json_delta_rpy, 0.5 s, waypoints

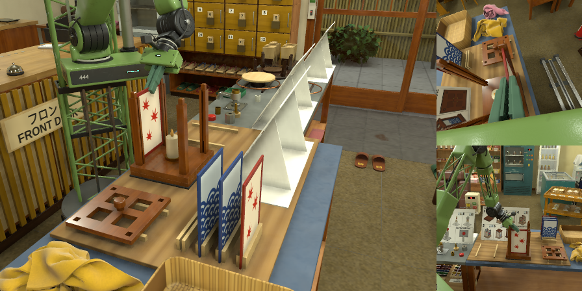R 775 14 239, 47 -57 -67, -77 -64 0, 3. Base. Camera 1764 -292 566, -79 43 -43, 47 88 1

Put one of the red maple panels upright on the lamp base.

{"arm": {"position": {"x": -0.3, "y": 0.2, "z": -8.5}, "rotation": {"roll": 0.0, "pitch": 0.0, "yaw": 0.5}, "grip": 0.15}, "base": {"forward": 0.1, "left": -0.1, "turn_left": 0.0}}
